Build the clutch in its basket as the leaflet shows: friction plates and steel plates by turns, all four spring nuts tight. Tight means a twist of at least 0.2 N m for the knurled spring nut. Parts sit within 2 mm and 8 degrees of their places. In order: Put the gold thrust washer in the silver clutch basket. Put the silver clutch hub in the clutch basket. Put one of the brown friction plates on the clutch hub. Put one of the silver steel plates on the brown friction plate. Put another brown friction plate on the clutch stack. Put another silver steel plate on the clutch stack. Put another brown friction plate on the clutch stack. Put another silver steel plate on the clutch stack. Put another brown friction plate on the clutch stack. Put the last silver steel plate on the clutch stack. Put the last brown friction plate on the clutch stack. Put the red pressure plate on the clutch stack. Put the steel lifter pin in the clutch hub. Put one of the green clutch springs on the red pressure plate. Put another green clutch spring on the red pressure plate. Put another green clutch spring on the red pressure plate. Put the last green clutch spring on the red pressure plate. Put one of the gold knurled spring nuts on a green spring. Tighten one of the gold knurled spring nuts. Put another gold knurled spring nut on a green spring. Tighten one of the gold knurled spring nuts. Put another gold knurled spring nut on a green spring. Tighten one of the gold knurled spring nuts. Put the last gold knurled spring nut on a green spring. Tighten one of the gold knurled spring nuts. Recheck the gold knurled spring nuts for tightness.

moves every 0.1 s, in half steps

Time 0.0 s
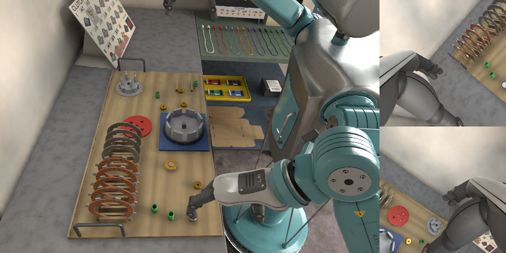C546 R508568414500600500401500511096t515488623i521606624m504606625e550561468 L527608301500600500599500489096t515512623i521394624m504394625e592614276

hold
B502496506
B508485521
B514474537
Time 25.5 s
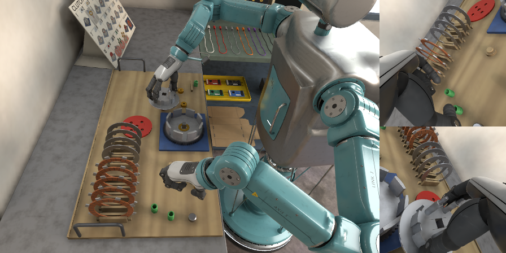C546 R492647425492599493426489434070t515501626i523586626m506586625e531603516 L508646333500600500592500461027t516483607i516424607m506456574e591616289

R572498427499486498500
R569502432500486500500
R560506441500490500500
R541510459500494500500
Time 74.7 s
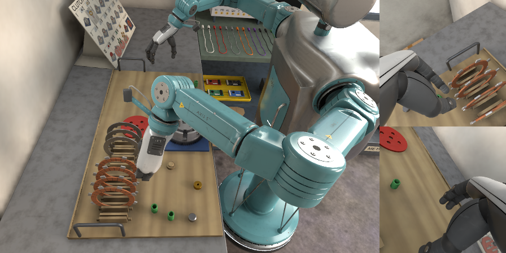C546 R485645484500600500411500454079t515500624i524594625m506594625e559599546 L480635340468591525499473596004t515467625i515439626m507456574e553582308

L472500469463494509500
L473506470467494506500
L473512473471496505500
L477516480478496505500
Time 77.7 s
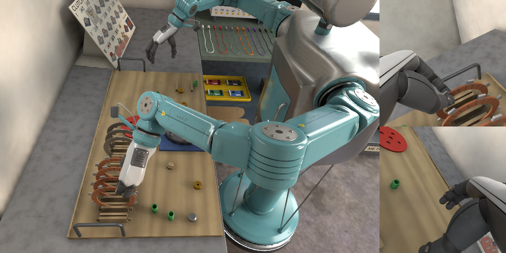C546 R485645485500600500411500454079t515500624i524594625m506594625e559599546 L470645332462592498495500600000t515460624i517447625m507456570e544585317

L500494500m500500497
L500484500
L502466499m500500497
L504444499
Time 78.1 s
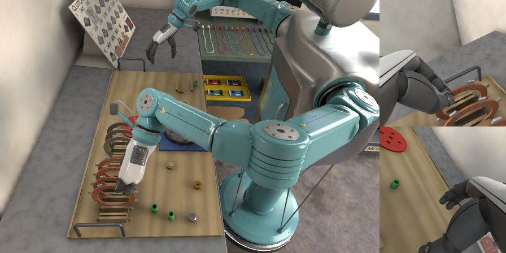C546 R485645484500600500411500454079t515500624i524594625m506594625e559599546 L470641331462592498495500600000t515460624i517447625m507456566e545584317

L514424502m500500497
L527412501
L532410502503500500500e529456485
L538414506504500499500m500499499e530456486
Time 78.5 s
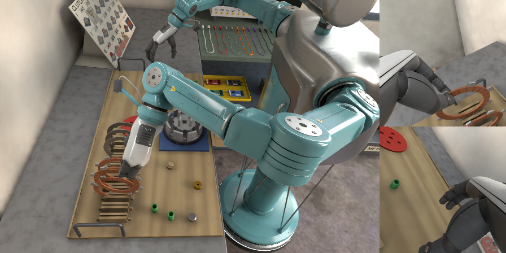C546 R485645484500600500411500454079t515500624i524594625m506594625e559599546 L475623332461592499495499600000t515460624i517447625m507456564e549576314

L538432516510502497500
L534458526518504493500
L530484537525504493500
L528502547532504492500
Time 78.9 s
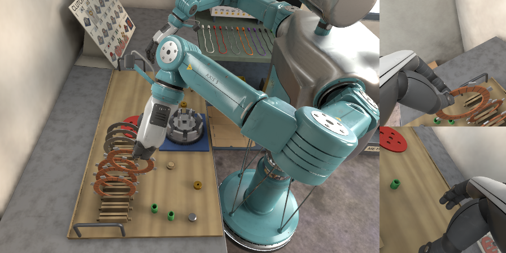C546 R485645484500600500411500454079t515500624i524594625m506594625e559599546 L482613338464593511497487599000t515460624i517447625m507455563e553572311

L527512550537504491500
L526514551537506491500
L526514551537506491500
L526514551537506491500
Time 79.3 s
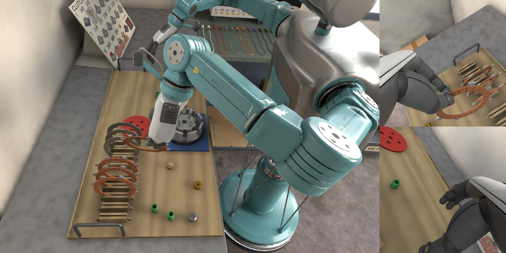C546 R485645484500600500411500454079t515500624i524594625m506594625e559599546 L488616350471588536499462592000t515460624i517447625m507455563e555575308

L527516550537506491500e512516483
L527516550537506491500e510512487
L527518553537506491500
L527520553538506490500
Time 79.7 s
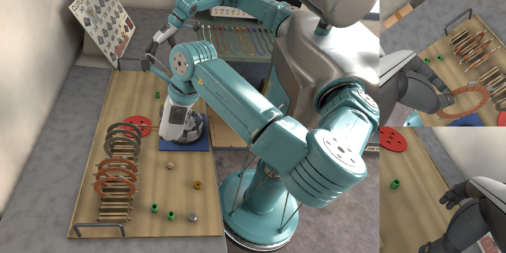C546 R485645484500600500411500454079t515500624i524594625m506594625e559599546 L494619362478577560499439579000t515460624i517447625m507455563e557579305

L527520553538506490500
L528526554537504491500
L529532559537504491500
L530538560537506491500
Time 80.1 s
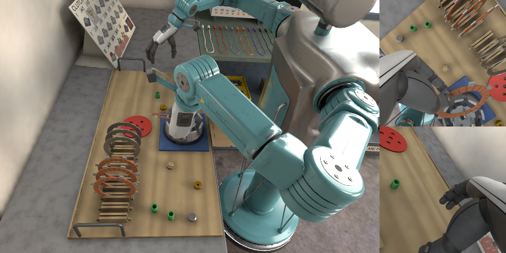C546 R485645484500600500411500454079t515500624i524594625m506594625e559599546 L501624375485559579497420559000t515460624i517447625m507455563e558586302

L530540560537506491500
L532540559537506491500
L530544556535506492500
L524548550532504492500t502491497i501509497
